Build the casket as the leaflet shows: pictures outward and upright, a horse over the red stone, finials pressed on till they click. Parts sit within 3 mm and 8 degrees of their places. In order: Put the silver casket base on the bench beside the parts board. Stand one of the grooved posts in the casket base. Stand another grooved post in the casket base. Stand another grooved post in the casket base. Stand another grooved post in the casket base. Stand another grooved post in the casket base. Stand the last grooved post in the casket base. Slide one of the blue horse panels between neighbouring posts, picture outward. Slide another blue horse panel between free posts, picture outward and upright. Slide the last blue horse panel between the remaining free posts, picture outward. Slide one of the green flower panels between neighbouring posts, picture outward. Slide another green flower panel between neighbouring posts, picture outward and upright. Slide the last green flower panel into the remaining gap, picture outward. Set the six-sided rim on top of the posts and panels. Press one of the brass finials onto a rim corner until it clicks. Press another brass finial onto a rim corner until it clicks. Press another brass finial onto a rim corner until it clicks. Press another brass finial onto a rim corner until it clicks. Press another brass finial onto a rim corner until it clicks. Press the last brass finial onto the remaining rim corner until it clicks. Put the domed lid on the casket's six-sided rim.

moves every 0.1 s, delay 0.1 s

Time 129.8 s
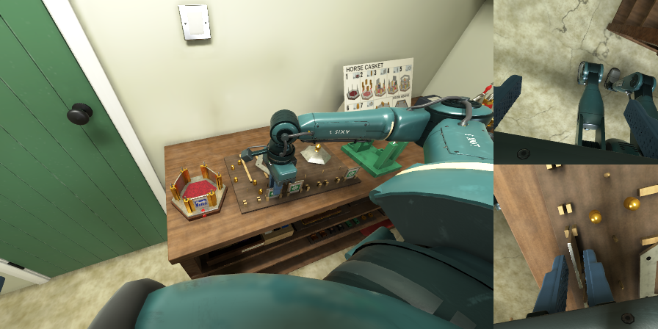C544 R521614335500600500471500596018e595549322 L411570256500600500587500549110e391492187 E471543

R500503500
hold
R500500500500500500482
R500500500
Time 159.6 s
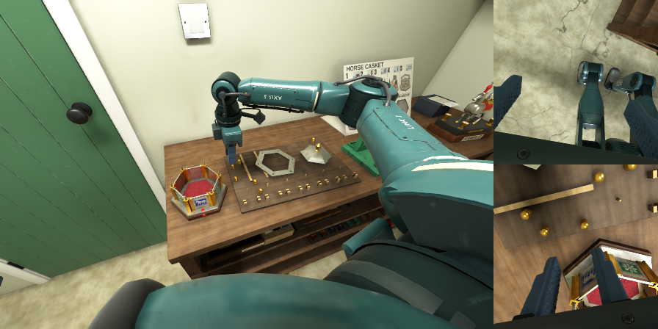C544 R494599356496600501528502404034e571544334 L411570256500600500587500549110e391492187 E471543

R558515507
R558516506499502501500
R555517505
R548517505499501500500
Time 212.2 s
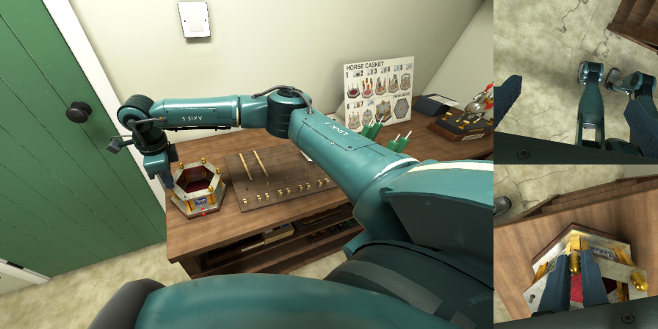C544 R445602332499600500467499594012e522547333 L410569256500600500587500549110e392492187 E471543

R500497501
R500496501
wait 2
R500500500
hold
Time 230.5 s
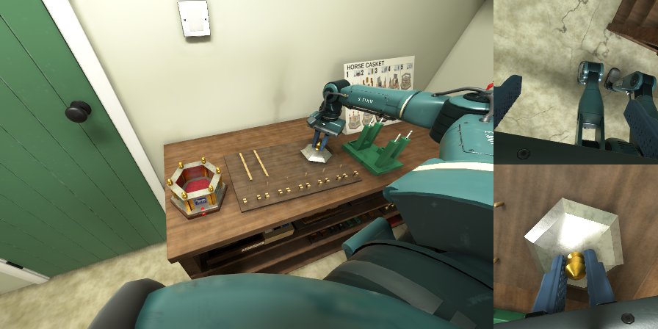C544 R569612387500600501427500568019e599544318 L410568256500600500587500549110e392492186 E471543

hold
R496491499
R491483496500501500500
R479477491500503500500
R468475485500504501500
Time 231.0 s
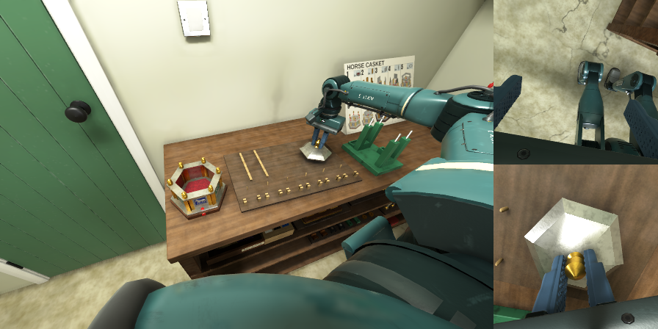C544 R563605384500600501429500570019e600543318 L410568256500600500587500549110e392492186 E471543

R458476481500505500500
R452478479500506500500
R448480477499507500500
R448481477499507500500
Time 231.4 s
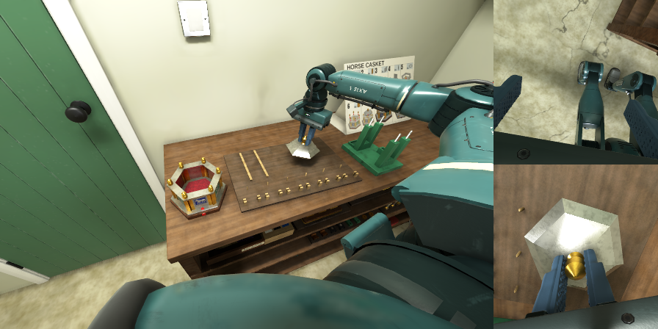C544 R546597376501600500435500576019e597541320 L410568256500600500587500549110e392492186 E471543

R448483477500507500500
R448484476500507500500e479491514
R448485476500507501500
R447485476500506501500
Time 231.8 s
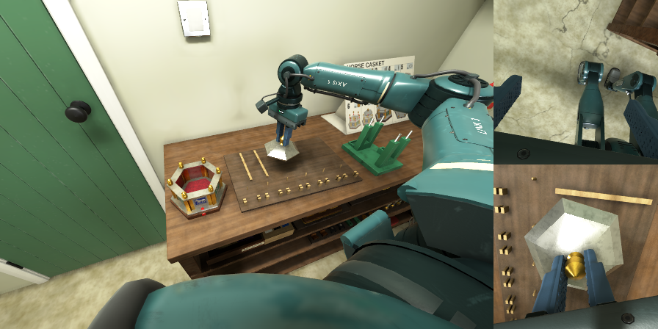C544 R524590366501600500443500582019e588538326 L410568256500600500587500549110e392492186 E471543

R447486476500506500500
R447486476499507500500
R447487476500507500500
R447488476500507500500e458491513
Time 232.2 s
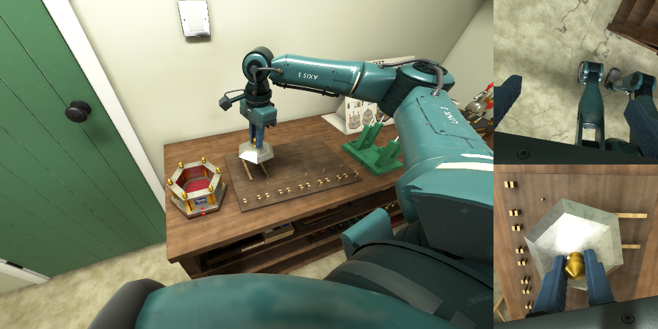C544 R502585356501600500451501587019e573535333 L410568256500600500587500549110e392492186 E471543

R447489476500507501500e457488510
R446491476500507501500
R446494475500507500500
R448497476500507500500
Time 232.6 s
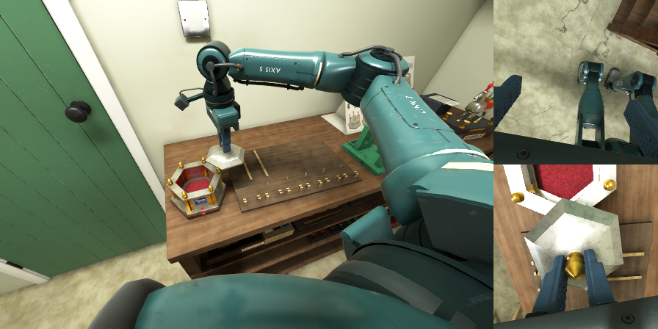C544 R479582346501600499460501592019e554532337 L410568256500600499587500549110e392492186 E471543

R454503479500506500500
R462509483500505501500
R475513489
R488514495
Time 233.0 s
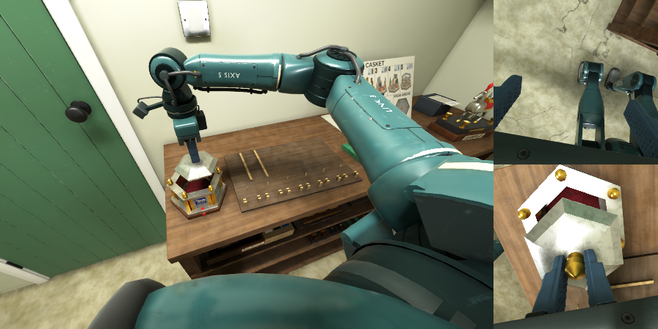C544 R464585338500600499467501594019e539533337 L411568256500600500587500549110e392492186 E471543

R496509498500501500500
hold
hold
hold
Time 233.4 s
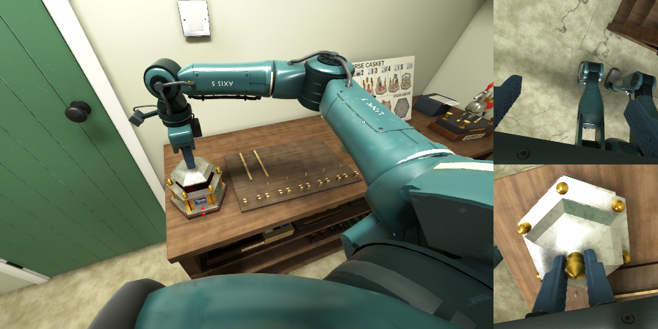C544 R462587338500600499468501595019e538534337 L410568256500600500587500549110e392492186 E471543

R501500500
R501503500
R500505500501500500500
R500505500
R500504500
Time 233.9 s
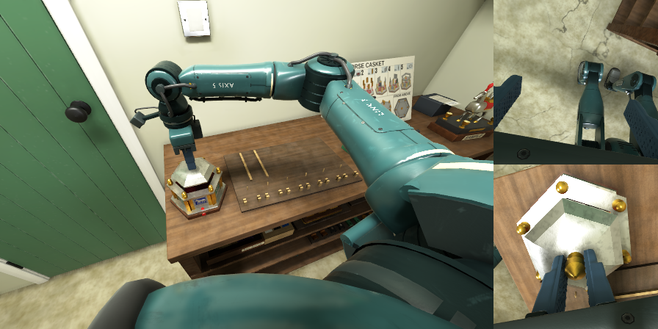C544 R462589338500600500468500595019e538535337 L410568256500600500587500549110e392492186 E471543

R500504500
R500505500
R500505500
R500505499
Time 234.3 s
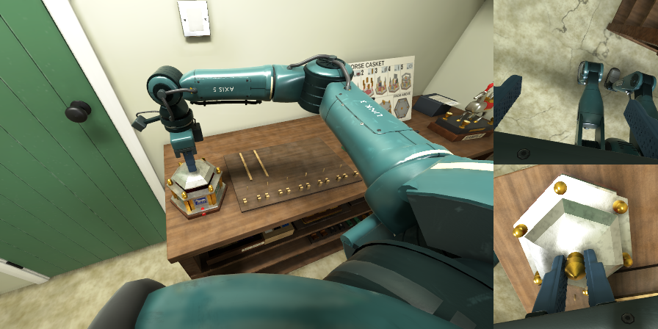C544 R462591338500600500468500595019e538536337 L410568256500600500587500549110e392492186 E471543

R500504500
R500505500
R500505500
R500505500
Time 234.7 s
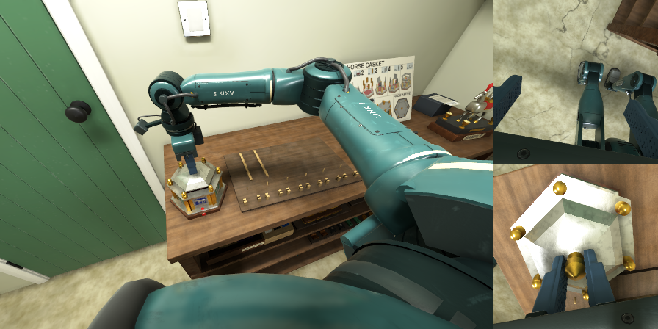C544 R462594338500600500468500595019e538537337 L410568256500600500587500549110e392492186 E471543

R500504500
R500503500
hold
hold
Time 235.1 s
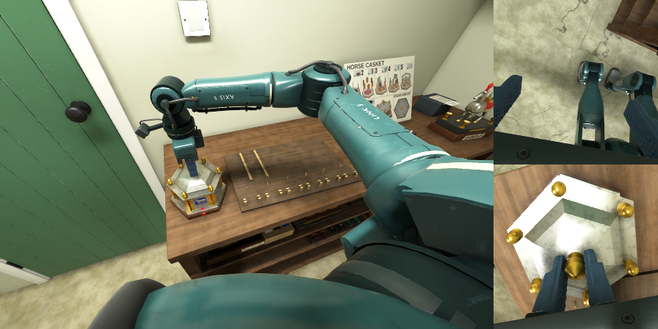C544 R462595338500600500468500595019e538538337 L410568256500600500587500549110e392492186 E471543

R500500500500500500514
hold
hold
hold
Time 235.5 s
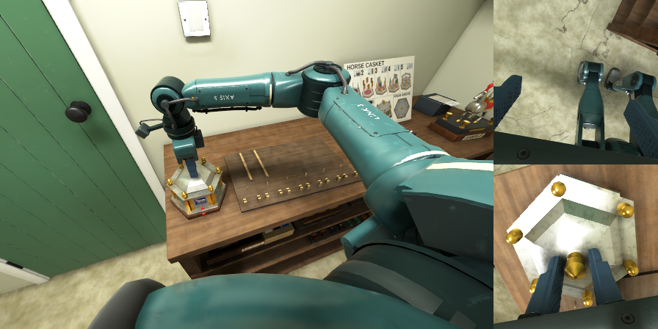C544 R462595338500600500468500595033e538538337 L410568256500600500587500549110e392492186 E471543

R500499499
R500492499
R500482500
R500472500
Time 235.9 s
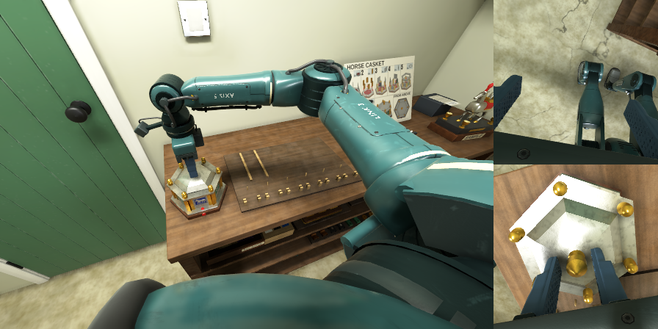C544 R462592338500600500468500595033e538536337 L410568256500600500587500549110e392492186 E471543

R503465499
R511464496
R520467493
R528473490e526484499
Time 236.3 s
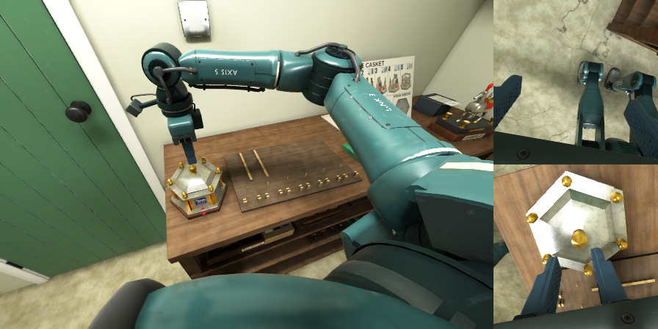C544 R468576336500600500468500595033e542530337 L410568256500600500587500549110e392492186 E471543

R533479488
R535483486
R536485486
R535486487
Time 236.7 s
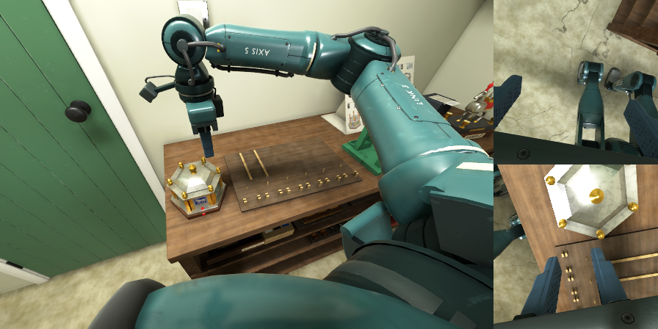C544 R481569331500600501468499595033e556525336 L410568256500600500587500549110e392492186 E471543

R533488488
R525491491
R517494493
R509497497
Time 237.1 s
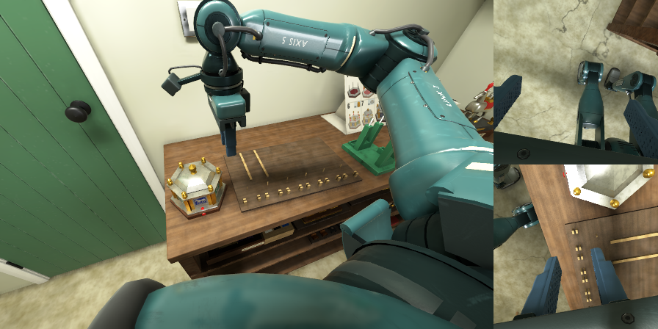C544 R492565327500600500468500595033e566525334 L410568256500600500587500549110e392492186 E471543

R503499499
hold
hold
hold
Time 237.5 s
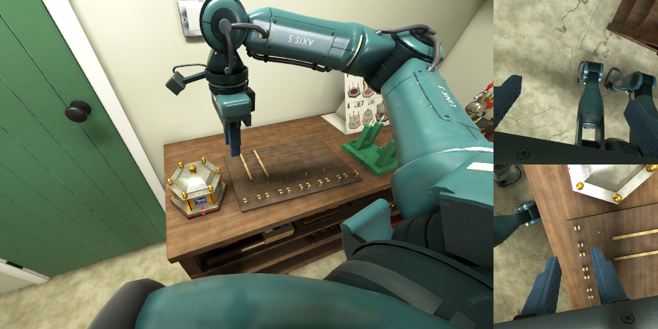C544 R493565326501600500468500595033e566525334 L410568256500600500587500549110e392492186 E471543

hold
hold
hold
hold
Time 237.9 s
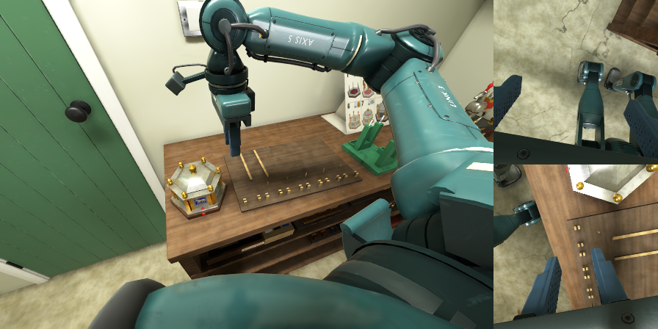C544 R493565326501600500468500595033e566525334 L410568256500600500587500549110e392492186 E471543

hold
hold
hold
hold
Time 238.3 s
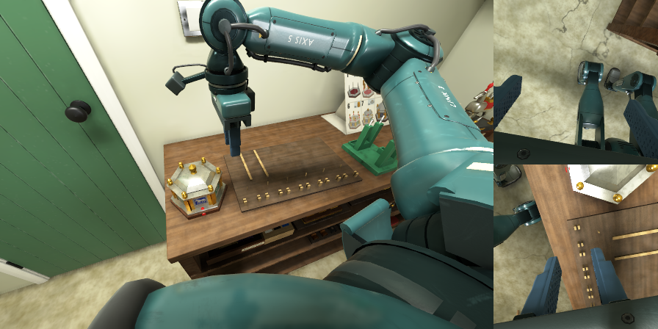C544 R493565326501600500468500595033e566525334 L410568256500600500587500549110e392492186 E471543

done
